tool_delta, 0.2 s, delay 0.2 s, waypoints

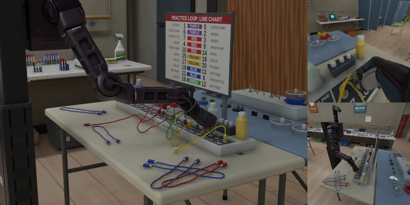R 217 457 1536, 22 78 58, 85 14 -51, 1, tips 10 30 105, 15 48 106, 5 38 53, -8 36 47, -18 35 43. Base. Camera 526, 0 22 97, 100 0 0

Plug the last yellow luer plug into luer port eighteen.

R496501505501500500499t504518494i502482493r501499500l501499501 B500500500
